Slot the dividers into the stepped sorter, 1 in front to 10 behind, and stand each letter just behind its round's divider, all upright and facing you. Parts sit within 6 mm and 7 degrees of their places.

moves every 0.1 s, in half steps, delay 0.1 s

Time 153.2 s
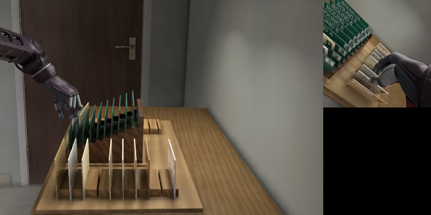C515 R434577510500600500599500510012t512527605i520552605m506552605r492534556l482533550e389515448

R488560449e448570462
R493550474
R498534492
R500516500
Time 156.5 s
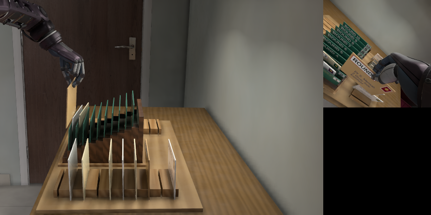C515 R436555526500600499600500510000t513535604i520546605m506546606r492533548l482534543e395497462

R507470610e533454605
R509482612e523454611
R511498610500498496500r499501499l500501499e521466613
R513514606500498494500e525486607
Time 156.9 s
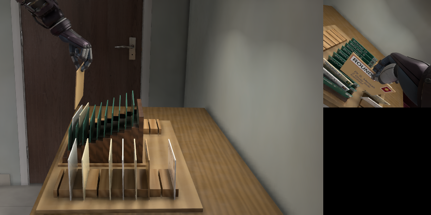C515 R438547551500600499600500510000t513535604i520546605m506546606r492534548l482534543e401486484

R512534584500498494500
R511548558500498494500
R505544530
R501532512502498498500e521522511
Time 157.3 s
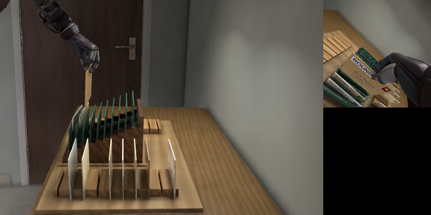C515 R440552567503600498599497511000t513535604i520546605m506546606r491535547l482535543e406485503

R496516502e514516497
hold
hold
hold
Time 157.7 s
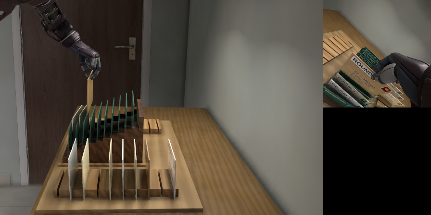C515 R441558570504600499599496512000t513535604i520546605m506546606r491535547l482535542e409488504

R498502500498498496500
R498508498496496494500
R498514500496498496500
R498520502
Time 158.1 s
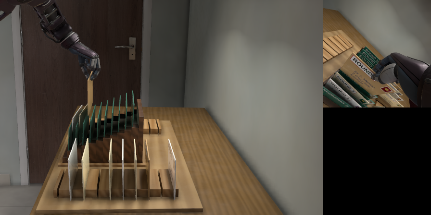C515 R440558569506600498599494513000t513535604i520546605m506546606r491535547l482535542e409488505

R498536502498504502500
R498552500
R500566500500506502500
R500574502500506504500
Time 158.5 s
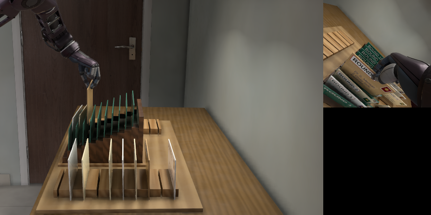C515 R440565569506600496599495512000t513535604i520546605m506546606r491535547l482535542e411492507

R498570502500506504500
R498562502500504502500
R498542500500502502500
R498526500500502502500
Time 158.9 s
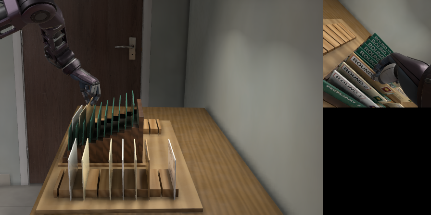C515 R440581569503600496600497508000t513535604i520546605m506546606r491535547l482535542e417500511

R498512500
R498504502
hold
hold
hold
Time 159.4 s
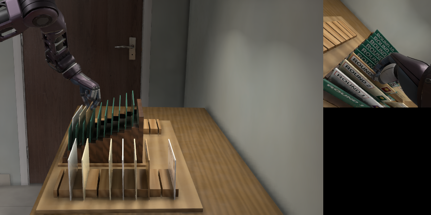C515 R441584569502600497600498507000t513535604i520546605m506546606r491535547l482535542e418503512

R500500502498502502500
R502502502
R502504502
R500506502500500502500t500509497i499495498m499494497r500501500e498498504
Rt500503499i499498499m500498499
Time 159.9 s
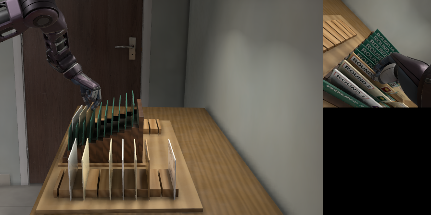C515 R441584569501600496600499506000t513535604i520546605m506546606r491535547l482535542e418503512

Rt500499500i500501500m500501500r500499500
Rt500497500i500504500m500503500r500499500
Rt500496500i500505500m500504500
hold
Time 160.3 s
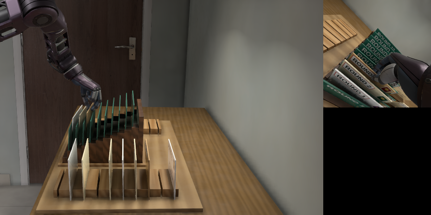C515 R441584569501600496600500506001t513533605i520547605m506547606r491535547l482535542e418503513

Ri500500501m500503500r500500502l500499502
Rt500498500r500499505
Ri500499500m499500499r500499504l501498505
Rl500499503
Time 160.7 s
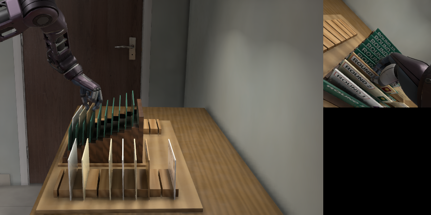C515 R441585569500600496600500506008t512530605i520551606m506550606r492535548l482535543e418503513

Rr500500502
Rl500500501
Rr500500502l500500501
R500500500r500500502l500500501
R500498502l500500501
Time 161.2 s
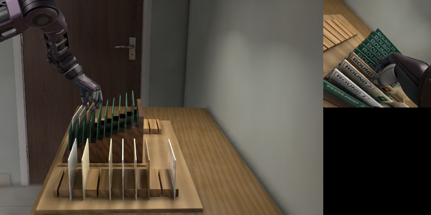C515 R441585569500600496600500506009t512529605i520550605m505550605r492534553l482533547e418503513

R500492502r500500502l500500501
R498482502l501500501
R498470500
R500460498l501500501
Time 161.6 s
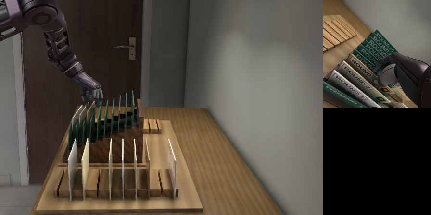C515 R441582569500600496600500506009t512529605i520550605m505550605r492534555l482533549e417502513

R511446481502498500500
R524438459504496500500t500498500i500502500m500502500
R539444436506494500500l500499501
R550460418
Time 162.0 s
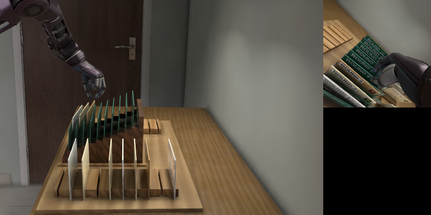C515 R445571564501600498600499508010t512528605i520551605m505551605r492534555l482533550e414497505

R558480411502498502500
R560492409e482512419
R558502411e487528423
R558508411e491544424
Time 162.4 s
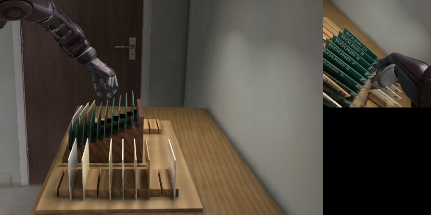C515 R457567545500600500600500509012t512527605i520552605m505552605r492534555l482532550e411498486

R558514409e489544434
R560518409e489548440
R556524413e492552446
R554532415
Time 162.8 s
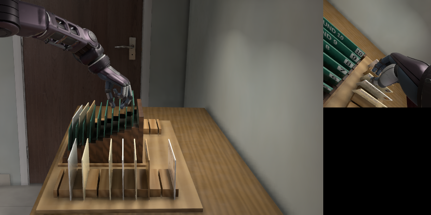C515 R468570528499600500600501509012t512527605i520552605m505552605r492534555l482532550e409507472

R552542416
R549550422
R537556440500500498500e501552480
R524558461e505552488
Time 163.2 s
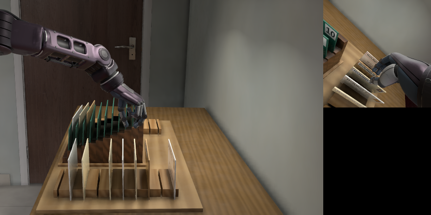C515 R481580509499600500600501509012t512527605i520552605m505552605r492534555l482532550e408516465

R511546481
R502530496
R498512502
R498504502
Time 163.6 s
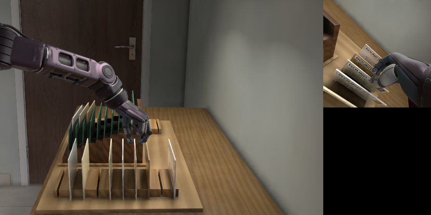C515 R483589505500600500600500509012t512527605i520552605m505552605r492534555l482532550e409524464

hold
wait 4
R496496502
hold
hold
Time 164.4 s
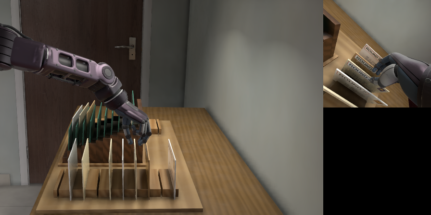C515 R483589505500600500600500509012t512527605i520552605m505552605r492534555l482532550e409524464

hold
R498508502
R496518502
R496526502
R498526502t500506500i500495500m500495500
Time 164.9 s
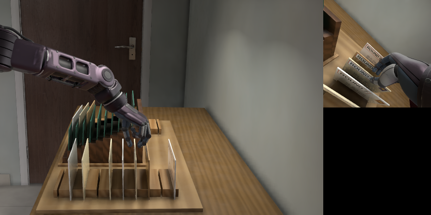C515 R483591505500600500600500509012t512527605i520552605m505552605r492534555l482532550e409525464

R498522502
R498512502t500506500i500495500m500495500
Rt500506500i500494500m500495500
R498500502t500505500i500494500m500495500
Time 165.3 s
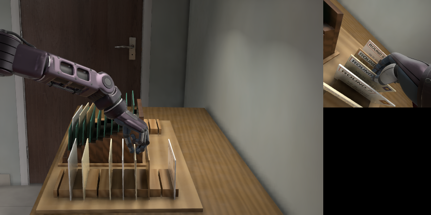C515 R483595505500600500600500509002t512532605i520547606m505547605r492534555l482532550e410527464

R498500502t500502499i499497499m500499499
Rt501508497i498498498m500498498r500500499l500500499
Rt502513495i498496497m499497497r500500498l500500498
R498498502t502515494i499495497m499495498r500500497l501500498
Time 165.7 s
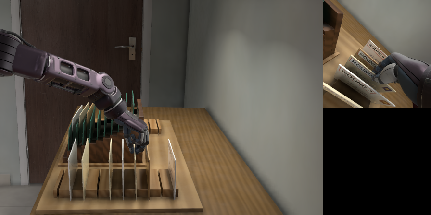C515 R483595506500600500600500509000t512533605i520545606m505546605r492534555l482532550e410527464

R498488502t502513495i499494497l501500498
R498472502i499493497m500494497r500500498l501501498
R496446502r500500498l501500498
R496422502r500500498l500500498
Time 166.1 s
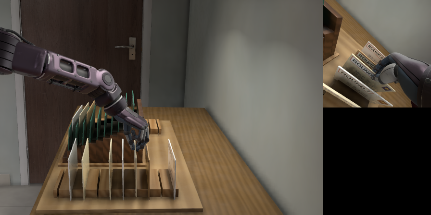C515 R483592506500600500600500509000t512535604i520546605m505546605r492533552l483533547e410526464

R494400508
R491390514500498498500r500500498l500500498e484446499
R485386525
R477388533498498496500
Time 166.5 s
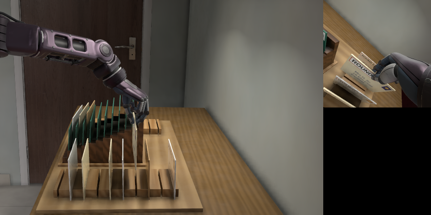C515 R482572507501600500599499510000t512534604i521545605m505546605r492533550l482533545e407517463

R470392545498498496500r500501498l500501499
R464402556498498496500
R457414568498498496500
R451428578
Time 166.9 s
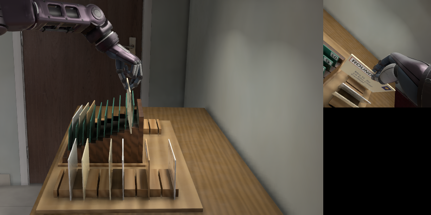C515 R476550517504600499599496511000t512534604i521545605m505546605r492534548l482534544e404507465

R446442587500498498500e498452538
R442458593e500452544
R438474597
R439488603
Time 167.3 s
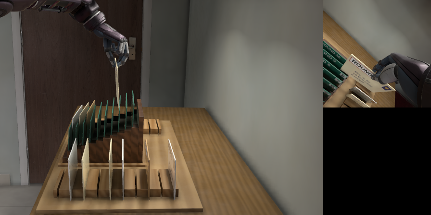C515 R466541532506600498599495512000t512534604i521545605m505546605r492534548l482534544e403497472

R441502605e507460572
R445514605e502456582
R446528601e506468586
R450540596
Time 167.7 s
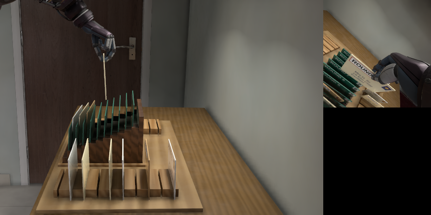C515 R454540553506600498599495512000t512534604i521545605m505546605r492534548l482534544e405489487

R463552578
R474558555
R485550531
R493534512
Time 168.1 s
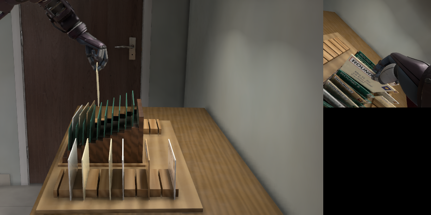C515 R446550569505600498599495512000t512534604i521545605m505546605r492534548l482534544e408488502

R496516502
hold
hold
hold
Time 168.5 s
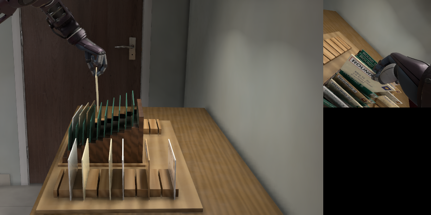C515 R445555570505600499599495512000t512534604i521545605m505546605r492534548l482534544e410490504

R502504502496506506500
R502508502492512510500
R500514502494510508500
R498520502
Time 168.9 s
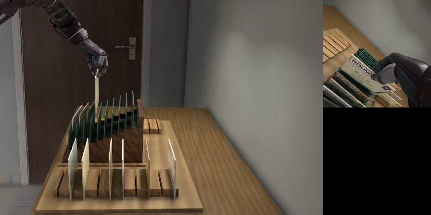C515 R446556570501600496600499508000t512534604i521545605m505546605r492534548l482534544e410491506

R498534500500504502500
R500552500500504502500
R500566502498504502500
R500574502498506502500e519530523
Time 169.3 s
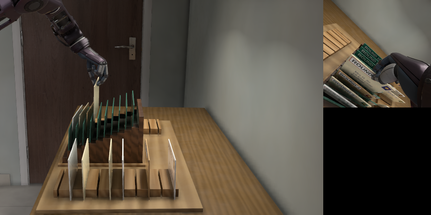C515 R446565570499600495600502505000t512534604i521545605m505546605r492534548l482534544e413494508

R498570502500506502500
R498560502500504502500
R498544500500504502500
R498526500
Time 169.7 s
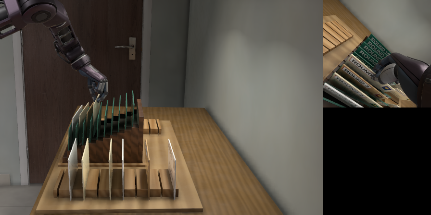C515 R446579570496600495600504501000t512534604i521545605m505546605r492534548l482534544e417500512

R498512502
hold
hold
hold
R500500500500502502500
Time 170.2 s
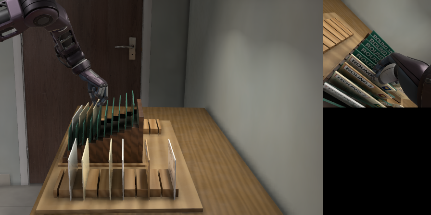C515 R446581570496600495600504500000t512534604i521545605m505546605r492534548l482534544e418503513

R502502500500502504500
R502504502
R500504502t502510496i498495498m500496498r500501499l500501499
R498504502t501503499i499498499m500498499r500501500l500501500
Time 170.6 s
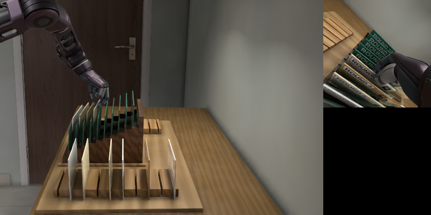C515 R447582570494600495600506499000t512534604i521545605m505546605r492534548l482534544e418503513

Rt500499500i500501500m500501500r500499500l500500501
Rt500497500i501503500m500503500r500499500l500499501
Rt500497500i501504500m500504500l500499500
hold
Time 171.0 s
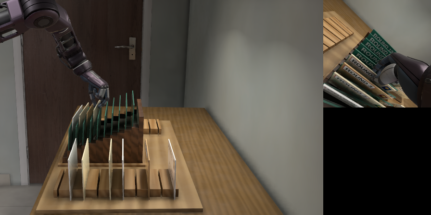C515 R447582570494600495600506499002t512532605i521547605m506547605r492534548l482534544e418504513

Rt500497500i500502500m500501500r500500502l500500501
Ri499501500r500501504l501499503
Rr500500504
hold
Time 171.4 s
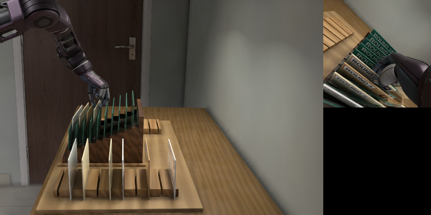C515 R447582570494600495600506499008t512529604i521550605m506550605r492534550l482533546e418504513

Rr500500502l500500501
Rl500500501
Rr499500502l500500501
Rl500500501
R498498500r500500502l500500501
R498492500r500500502l500500501
R498482502l500500502
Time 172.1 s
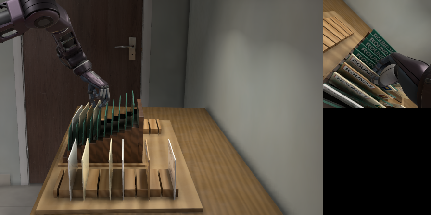C515 R447582570494600495600506499008t512529604i520550605m506549605r492534554l482533548e418504513

R498470502
R502458498
R515444483
R533438467t500498500i500502500m500502500
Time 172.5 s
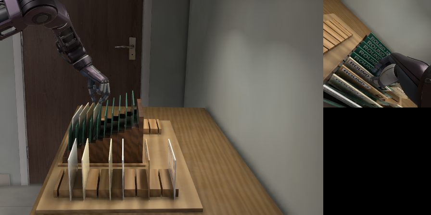C515 R447577570494600495600506499008t512529604i520550605m506549605r492534555l482533550e417501512

R552444446
R565456431
R571476425
R575490423e498512450
